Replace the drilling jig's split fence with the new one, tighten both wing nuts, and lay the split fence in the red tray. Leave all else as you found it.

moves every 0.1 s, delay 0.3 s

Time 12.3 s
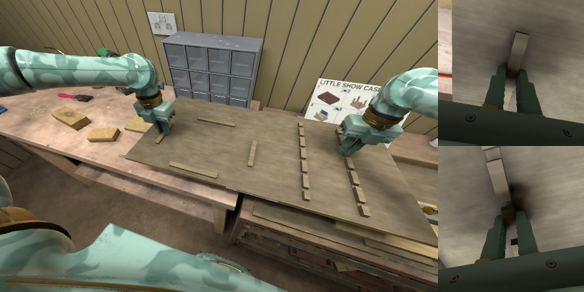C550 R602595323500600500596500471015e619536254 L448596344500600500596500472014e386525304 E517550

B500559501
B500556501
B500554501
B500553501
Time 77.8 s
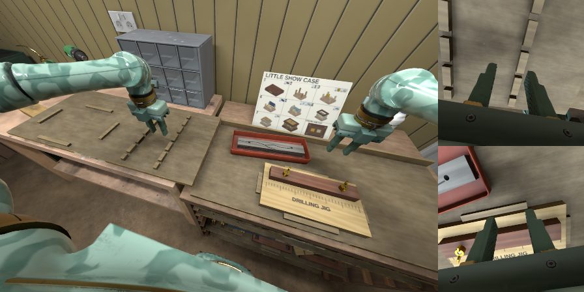C550 R597595324499600501596501471038e618539257 L444595345500600501596500471038e383533302 E517550

R500500499 B500564501
B500565501
B500565501
B500564500
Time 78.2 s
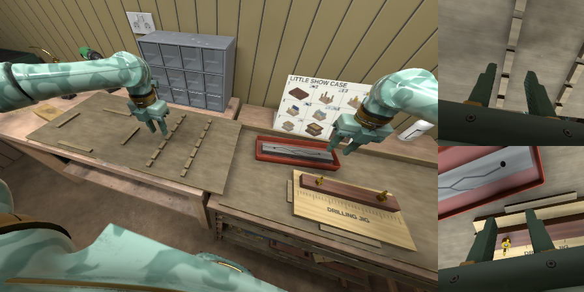C550 R597595324499600501596501471038e622539256 L444595345500600500596500471038e386533301 E517550

B499563500
B499562501
B500561501
B500559501
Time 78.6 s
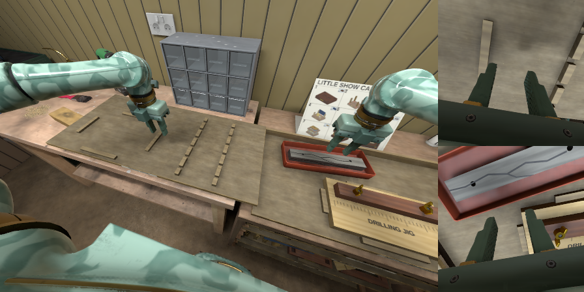C550 R597596324499600501596501471038e622539256 L444596345500600500596500471038e386533301 E517550

B500558501
B500555501
B500552500
B500549500
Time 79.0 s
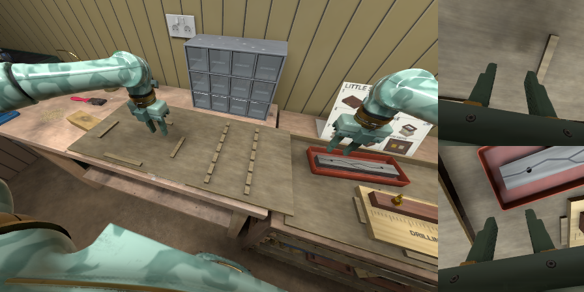C550 R597596324499600501596501471038e622539256 L444596345500600500596500471038e386533301 E517550

B500547501
B500544501
B500541501
B500536500
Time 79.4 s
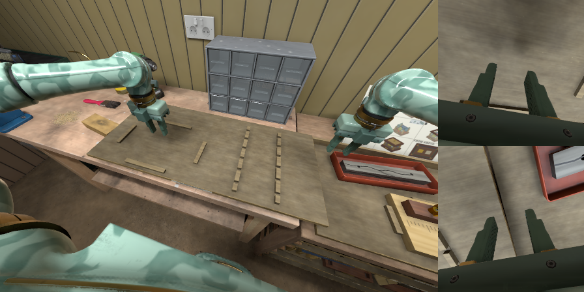C550 R597596324499600501596501471038e619539256 L444595345500600500596500471038e384533302 E517550

B500532500
B500528500
B500524501
B500520501
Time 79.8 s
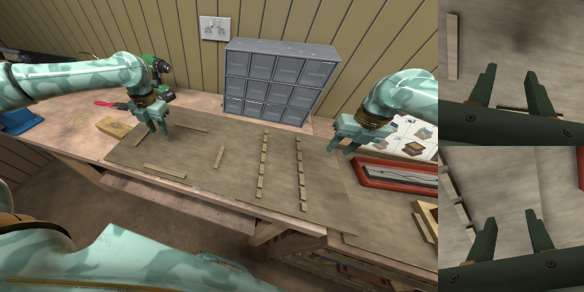C550 R597595324499600501596501471038e620539256 L444596345500600500596500471038e385533302 E517550

B500516500
B500511500
B500506500
hold
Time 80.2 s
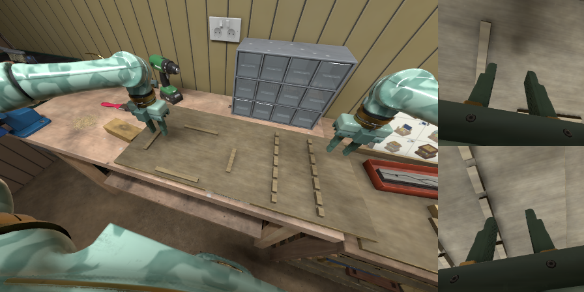C550 R597595324499600501596501471038e622539256 L444596345500600500596500471038e386533301 E517550

hold
R497507500500500500494 L495506500500500500494
R492514502 L488512501
R488519503499499500500 L485517502499499500500
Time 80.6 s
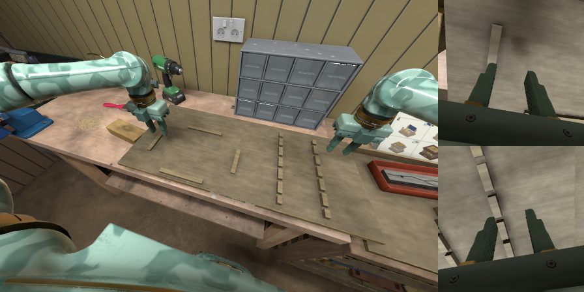C550 R597596324499600501596501471038e622539256 L444595345500600500596500471038e386533301 E517550

R488520503 L486518502
R489521502 L490518501499500500500
R491520502500500501500 L494516500
R494518501499500501500 L497513500
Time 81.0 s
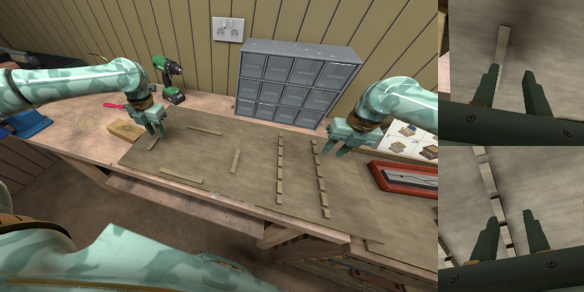C550 R593603325499600500596501472032e620542258 L439602346500600499596500472032e384536299 E517550

R497515500 L499509500
R498513499 L500505499
R499509499 L500501499500500501500
R500505500
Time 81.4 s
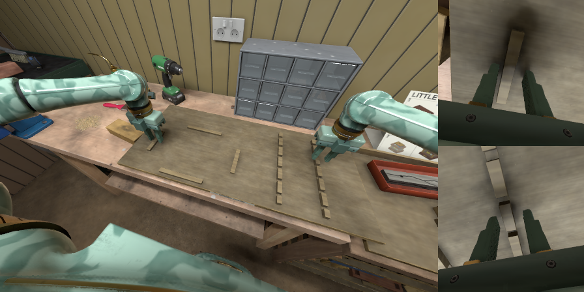C550 R590611326499600499596501472032e618547260 L437608346500600499596500472032e384538299 E517550

hold
hold
hold
hold
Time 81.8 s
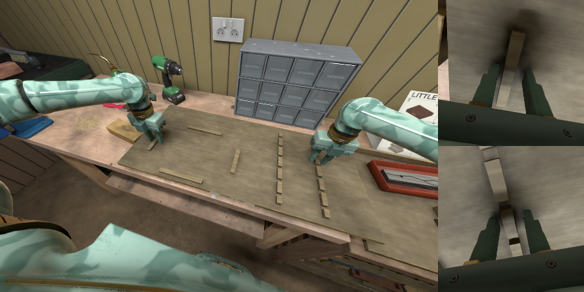C550 R590613326498600499596501472032e617548261 L437608346499600499596501472032e384538300 E517550

hold
L499501501
L499501502
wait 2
R500501500500500499468 L499501501500500500468
hold
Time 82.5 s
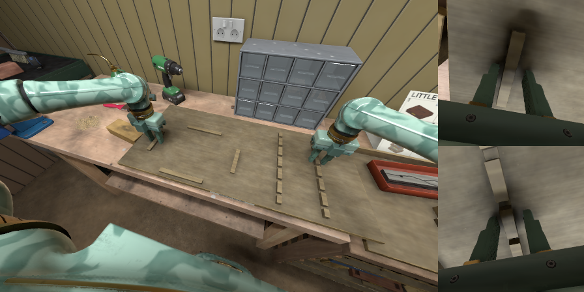C550 R590613326498600499596501472032e617548261 L437608346499600499596500472032e384538300 E517550

hold
hold
hold
hold
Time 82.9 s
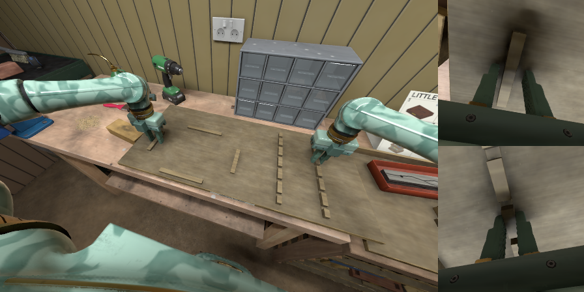C550 R590613326498600499596502472015e617548261 L437608346499600498596500472032e384538300 E517550

L502500500500500499500
hold
hold
hold
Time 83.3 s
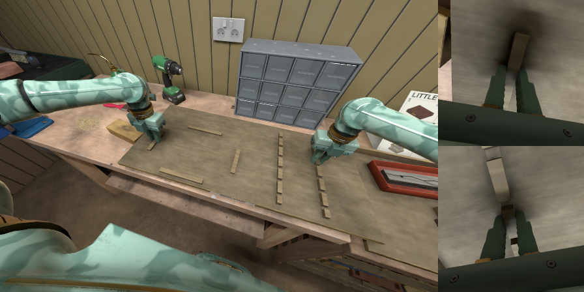C550 R590613326498600499596502472015e618548260 L436608346498600499596501472014e384538300 E517550

R501496499 L502497500
R501491499 L502493500
R502484500 L502488499
R502476500 L502483499
R501470499502500498500 L502479499
R500470499 L500479499502500499500
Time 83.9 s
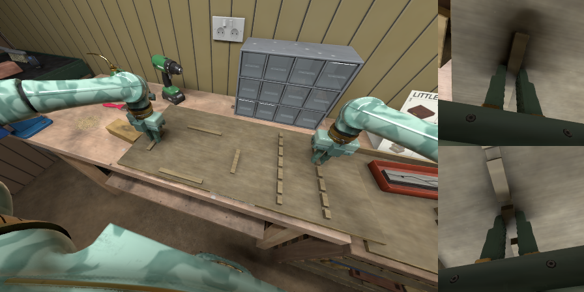C551 R590612325498600498596502472015e618547259 L436607345498600497596501472014e384538298 E517550

R499468500502499499500 L500476499502500499500
R499469500 L499478499
R500473499 L500482499
R500479498 L500487499
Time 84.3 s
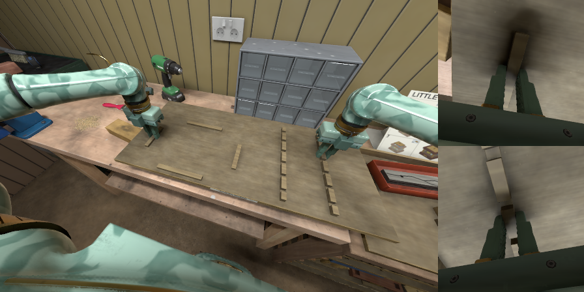C550 R590600326499600499596501472015e618542259 L436599346500600499596500473014e383536298 E517550

R500485499 L500491499
hold
R499494499501499501500 L499495498501501501500
R499494498
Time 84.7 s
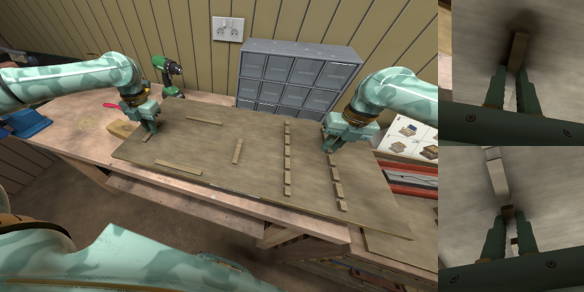C550 R590595326500600500596500472015e618538259 L437596346501600499596499473014e383535297 E517550

hold
R499493498501499501500 B500498500
B500493500
R500494498 L500496498 B500488500
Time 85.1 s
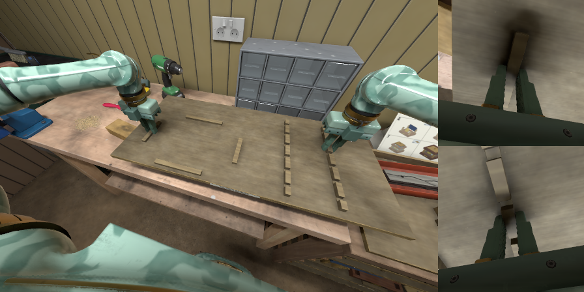C550 R590595326500600500596500472015e619538259 L437596346501600500596499473014e382535297 E517550

B500483500
B500477499
B500472499
B500468500
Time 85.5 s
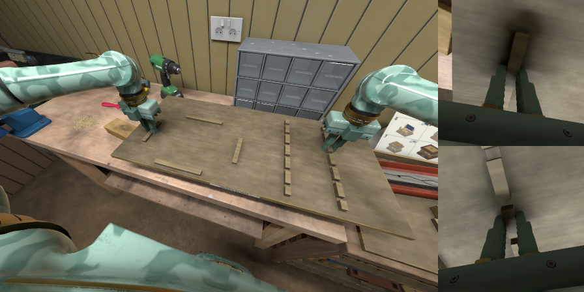C550 R590595326500600500596500472015e619538259 L437596346501600500596499473014e383535297 E517550

B499464500
B499460499
B500455499
B500451500
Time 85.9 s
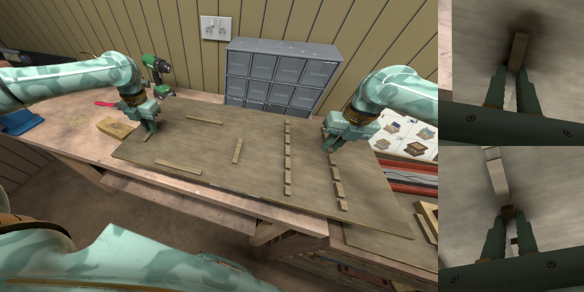C551 R590595326500600500596500472015e617538260 L437596346501600500596499473014e381535298 E517550

B499448500
B499445499
B500442499
B500439499
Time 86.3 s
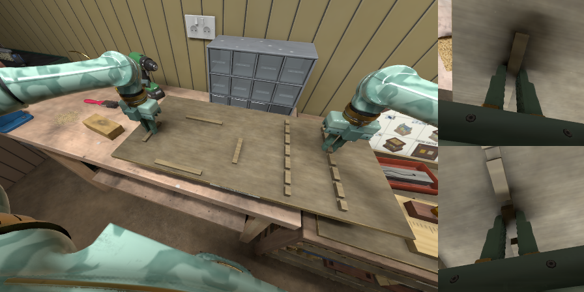C550 R590595326500600500596500472015e616538260 L437596346501600500596499473014e380535298 E517550

B499437499
B499435499
B500433499
B500433499
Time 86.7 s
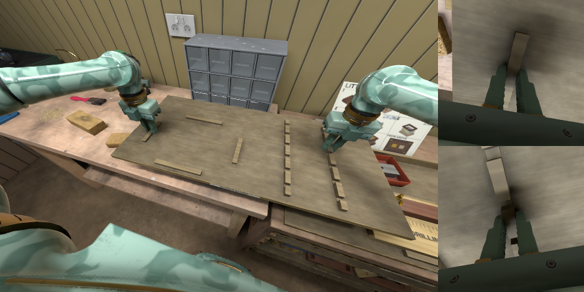C551 R590595326500600500596500472015e619538259 L437596346501600500596499473014e382535297 E517550

B499432499
B499432499
B499432499
B500432499
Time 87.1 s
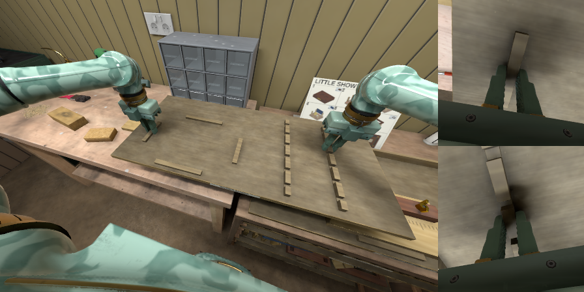C551 R590595326500600500596500472015e619538259 L437596346501600500596499473014e383535297 E517550

B500433499
B499435499
B499436499
B500438499
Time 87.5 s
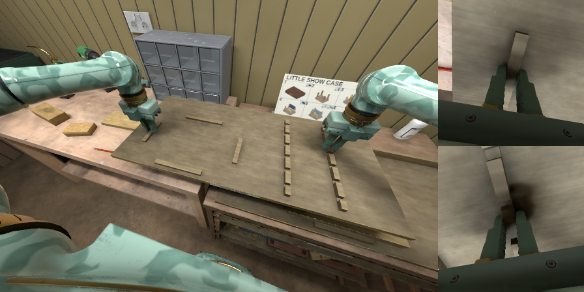C550 R590595326500600500596500472015e618538259 L437596346500600500596499473014e382535297 E517550

B500441499
B499443499
B499446500
B500449500
